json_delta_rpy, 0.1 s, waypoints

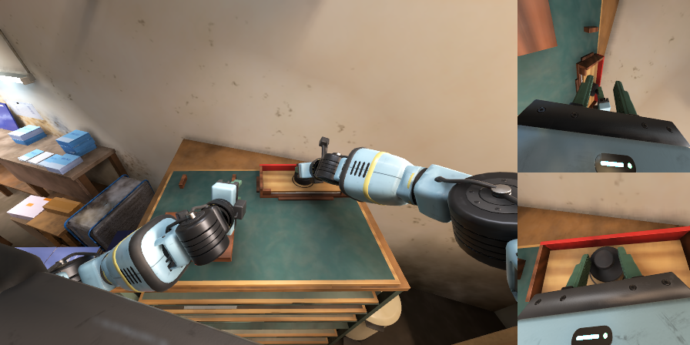R 722 0 943, 71 31 -63, 40 -92 0, 50. L 473 174 1029, 91 6 -42, 42 3 91, 38. Base. Head 15 41. Camera 129 21 1423, 73 19 -66, 26 -97 0

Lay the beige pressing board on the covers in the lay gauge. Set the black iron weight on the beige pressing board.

{"right": {"position": {"x": -0.4, "y": -0.1, "z": -1.3}, "rotation": {"roll": 0.4, "pitch": 0.3, "yaw": -0.5}, "grip": 0.51}, "left": {"position": {"x": 0.6, "y": 0.0, "z": -0.4}, "rotation": {"roll": 0.0, "pitch": -0.1, "yaw": 0.3}}, "head": {"pan": -0.3, "tilt": -0.1}}
